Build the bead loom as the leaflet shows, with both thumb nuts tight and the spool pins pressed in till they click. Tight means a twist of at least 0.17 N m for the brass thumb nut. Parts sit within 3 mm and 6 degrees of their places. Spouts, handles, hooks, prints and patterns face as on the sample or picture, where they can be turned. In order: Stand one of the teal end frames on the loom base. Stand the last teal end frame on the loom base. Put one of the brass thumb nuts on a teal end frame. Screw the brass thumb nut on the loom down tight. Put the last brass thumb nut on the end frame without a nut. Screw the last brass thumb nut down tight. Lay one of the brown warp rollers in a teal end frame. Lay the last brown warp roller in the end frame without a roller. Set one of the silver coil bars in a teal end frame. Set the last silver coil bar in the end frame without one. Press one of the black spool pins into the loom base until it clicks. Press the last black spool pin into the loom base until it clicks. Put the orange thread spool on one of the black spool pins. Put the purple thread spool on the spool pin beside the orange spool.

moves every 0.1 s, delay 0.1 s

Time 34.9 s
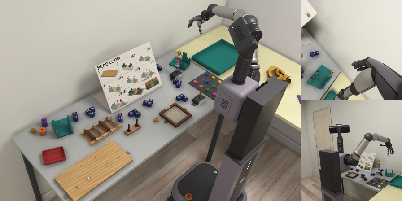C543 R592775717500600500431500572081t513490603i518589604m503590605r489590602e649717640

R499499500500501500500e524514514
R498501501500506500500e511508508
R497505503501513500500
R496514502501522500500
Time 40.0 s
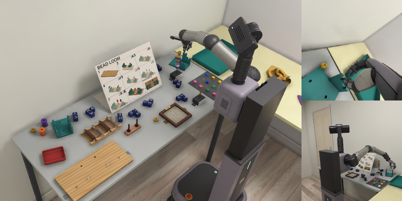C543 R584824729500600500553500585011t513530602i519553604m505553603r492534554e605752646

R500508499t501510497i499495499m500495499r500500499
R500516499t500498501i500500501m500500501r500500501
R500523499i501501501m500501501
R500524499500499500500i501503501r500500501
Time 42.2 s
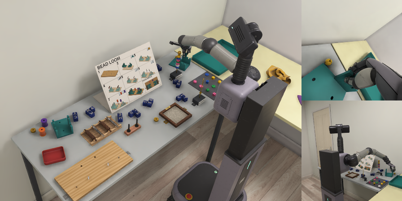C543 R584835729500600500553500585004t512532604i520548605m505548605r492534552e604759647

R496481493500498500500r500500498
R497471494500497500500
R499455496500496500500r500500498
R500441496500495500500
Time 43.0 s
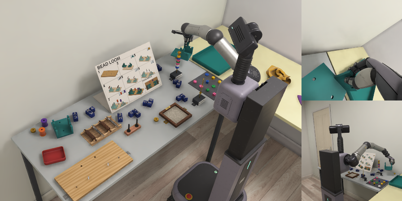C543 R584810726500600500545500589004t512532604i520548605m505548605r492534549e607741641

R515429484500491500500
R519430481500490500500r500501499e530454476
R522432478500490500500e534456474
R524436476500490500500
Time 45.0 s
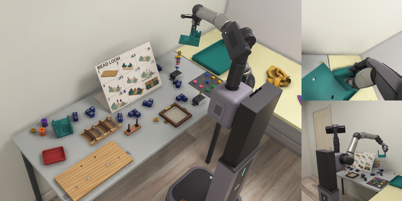C543 R585766701500600500524500597004t512532604i520548605m505548605r492536547e616713613

B494561500
B494566500
B494568500
B494570500
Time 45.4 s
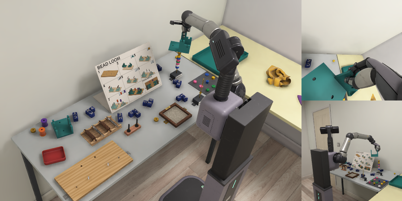C543 R568766680500600500524500597004t512532604i520548605m505548605r492536547e600713593

B493570501
B493570500
B494567500
B494564500
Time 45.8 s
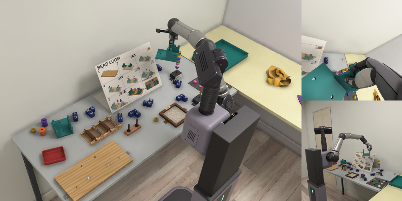C543 R548766657500600500524500597004t512532604i520548605m505548605r492536547e580713570

B494559500
B495554500
B496547500
B496540500
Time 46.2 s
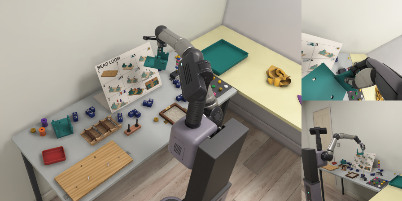C543 R532766638500600500523500597004t512532604i520548605m505548605r492536547e563713550

B497532500
B498523500
B499514500
hold
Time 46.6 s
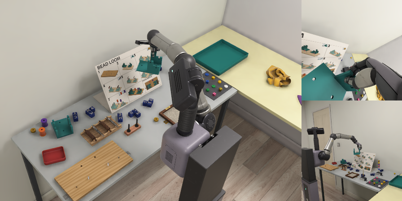C543 R523766628500600500523500597004t512532604i520548605m505548605r492536547e553713540

hold
B500500500
Re506499503
Re516498508
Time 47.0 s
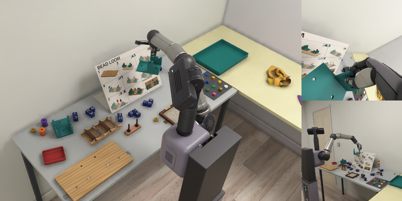C543 R523766629500600500523500597004t512532604i520548605m505548605r492536547e553713538

Re526498514
Re532499517
Re533502520
Re533505521
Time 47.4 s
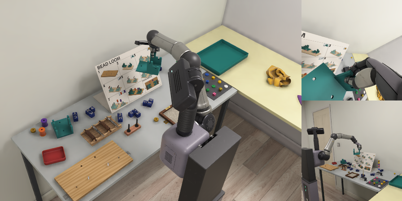C543 R523766628500600500523500597004t512532604i520548605m505548605r492536547e559713542

Re533508523
Re532511524
Re531514525
Re529518526
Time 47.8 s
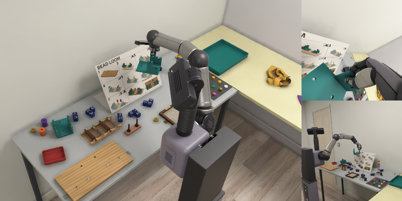C543 R523766628500600500523500597004t512532604i520548605m505548605r492536547e569715550

Re527521527
Re524524527
Re522526526
Re518528525
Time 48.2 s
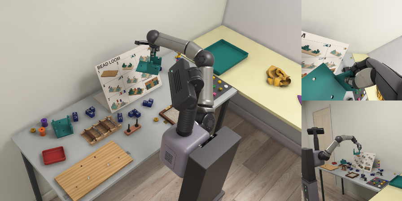C543 R523766628500600500523500597004t512532604i520548605m505548605r492536547e578721558

R499498498e515527523
R496498490500498500500e512519515
R490498479500496500500e510509506
R482499462500492500500
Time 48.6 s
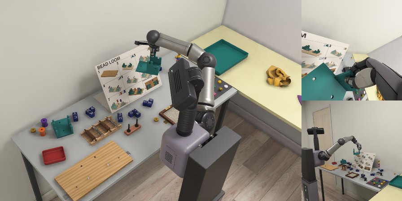C543 R523766628500600500523500597004t512532604i520548605m505548605r492536547e583729566

R475499447500489500500
R470499438499487500500
R468498434499486500500e500489490
R467499432499486500500e496492493
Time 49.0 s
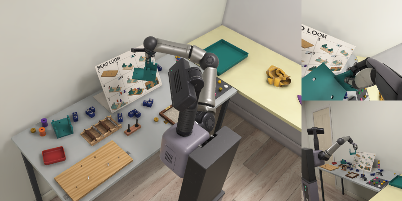C543 R515766611500600500511500599004t512532604i520548605m505548605r492536547e585728565

R467499432499486500500e492492494
R467500432499486500500e488490493
R467501432499486500500e484488491
R467505433499485500500e481488490
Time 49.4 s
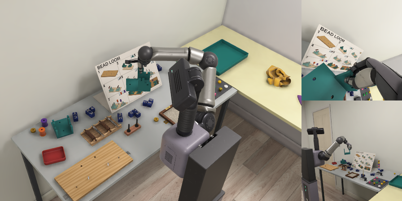C543 R505766589500600500495500600004t512532604i520548605m505548605r492536546e583725562

R468510434499485500500e478489490
R469518435498485500500e475491491
R469525437498485500500e472493492
R470533440498485500500e469496493
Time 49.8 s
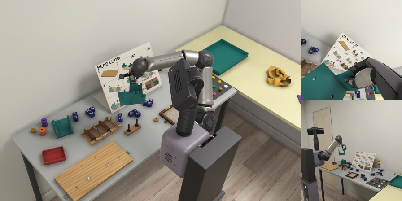C543 R496770567501600499478501598004t512532604i520548605m505548605r492536547e577721558

R472539443499484500500e466498493
R474545447499485500500e464498490
R476549450499485500500
R478552453499485500500
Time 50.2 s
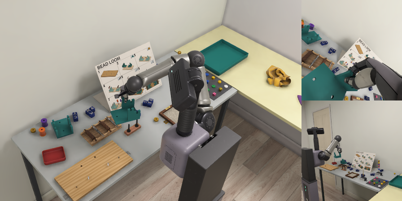C543 R487783549501600498462502592004t512532604i520548605m505548605r492536546e566720555

R478554455499485500500
R479555455499486499500e452512489
R478555455499486499500e449516487
R478555455499486500500e449520485
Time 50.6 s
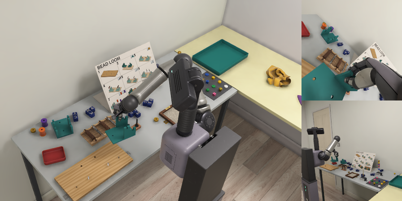C543 R481798536502600498449503586004t512532604i520548605m505548605r492536546e552721551

R479554457499486500500e451522483
R483546462499488500500e458522484
R486536470499490500500
R491522481
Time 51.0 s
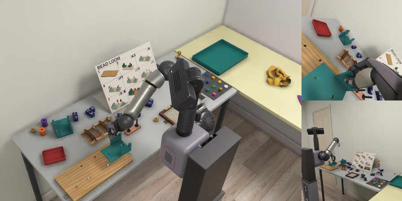C543 R474818520503600498435504576004t512532604i520548605m505548605r492536546e536728545

R496511490
hold
hold
hold
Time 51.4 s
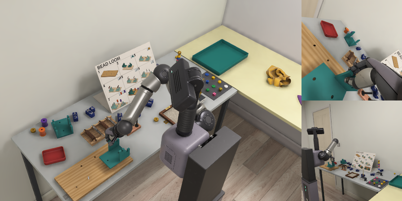C543 R473822516503600497433504574004t512532604i520548605m505548605r492536546e531731542

hold
R500499500t503518492m499491495r500501500
R500499501
hold
R500500501
hold
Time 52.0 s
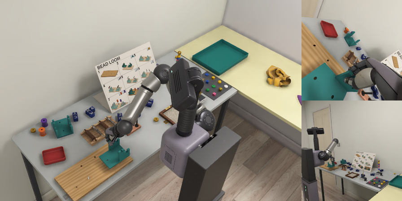C543 R473822517503600497433504574004t513531604i520548605m505547604r492536546e531731542

hold
hold
R501503500499498500500
R501506500497497501500
R501509500496497501500t502519493m500493497
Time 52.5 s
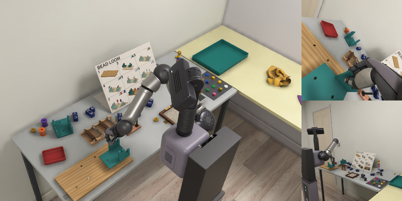C543 R473823517503600497432504573004t513531604i520548605m505547604r492537546e531731543

R501511500496497501500
R500511500497498500500
R500510499
R500507499
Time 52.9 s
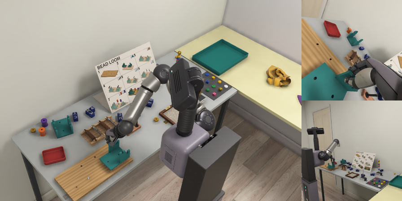C543 R473826517502600493430507571004t513531605i520548605m505548604r492537546e531733545

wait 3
R500499500
hold
R500500500
R500501500500501499500
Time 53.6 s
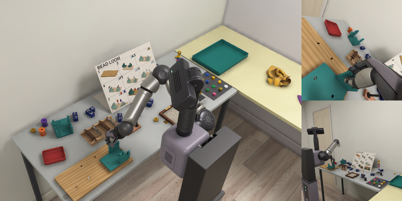C543 R473828517503600492429507571004t513531605i520548605m505548605r492537546e530734545

R500503500500501498500
R500505500499502498500
R500506500499501498500
R500507499
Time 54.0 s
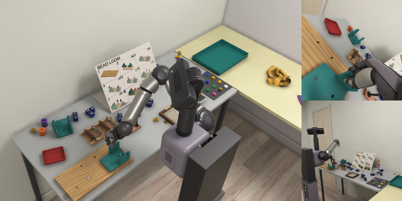C543 R473829517504600492431509571004t513531605i520548605m505548605r492537546e529734544

R500506499500500499500
hold
hold
Rt501519492i499491497
